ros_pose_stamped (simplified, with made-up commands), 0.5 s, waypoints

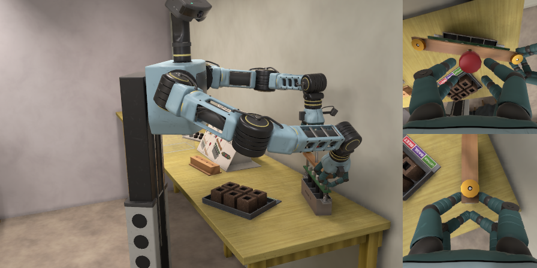R 547 -70 148, -9 56 -82, 99 17 1, 21, tips 19 -18 130, 19 19 130, -19 5 125, -19 -5 125. L 503 70 233, 1 0 -100, 30 -95 0, 47, tips 19 32 131, 19 -32 131, -19 -31 131, -19 31 131. Base. Camera 349 -1328 622, -17 96 -24, 99 17 -4
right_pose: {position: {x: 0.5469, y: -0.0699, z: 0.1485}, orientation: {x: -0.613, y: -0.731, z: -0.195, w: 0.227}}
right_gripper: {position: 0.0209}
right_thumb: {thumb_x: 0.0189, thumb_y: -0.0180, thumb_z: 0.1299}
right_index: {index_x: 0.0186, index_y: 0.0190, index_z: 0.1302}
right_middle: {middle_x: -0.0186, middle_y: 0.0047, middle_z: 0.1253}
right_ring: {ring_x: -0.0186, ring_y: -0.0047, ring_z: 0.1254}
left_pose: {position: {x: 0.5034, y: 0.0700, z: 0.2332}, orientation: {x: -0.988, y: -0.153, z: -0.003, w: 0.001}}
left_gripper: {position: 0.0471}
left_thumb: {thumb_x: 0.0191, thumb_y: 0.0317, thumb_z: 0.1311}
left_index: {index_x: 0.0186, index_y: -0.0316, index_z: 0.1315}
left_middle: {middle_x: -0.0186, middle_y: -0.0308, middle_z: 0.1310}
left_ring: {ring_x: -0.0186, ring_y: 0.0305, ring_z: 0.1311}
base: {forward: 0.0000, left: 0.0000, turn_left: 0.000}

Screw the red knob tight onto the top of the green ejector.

right_pose: {position: {x: 0.5468, y: -0.0696, z: 0.1489}, orientation: {x: -0.614, y: -0.730, z: -0.195, w: 0.228}}
right_gripper: {position: 0.0064}
right_thumb: {thumb_x: 0.0191, thumb_y: 0.0121, thumb_z: 0.1147}
right_index: {index_x: 0.0176, index_y: -0.0269, index_z: 0.0953}
right_middle: {middle_x: -0.0186, middle_y: -0.0240, middle_z: 0.1021}
right_ring: {ring_x: -0.0186, ring_y: 0.0239, ring_z: 0.1022}
left_pose: {position: {x: 0.5213, y: 0.0570, z: 0.2329}, orientation: {x: -0.694, y: -0.720, z: -0.004, w: -0.003}}
left_gripper: {position: 0.0469}
left_thumb: {thumb_x: 0.0191, thumb_y: 0.0315, thumb_z: 0.1311}
left_index: {index_x: 0.0186, index_y: -0.0320, index_z: 0.1314}
left_middle: {middle_x: -0.0186, middle_y: -0.0307, middle_z: 0.1308}
left_ring: {ring_x: -0.0186, ring_y: 0.0307, ring_z: 0.1308}
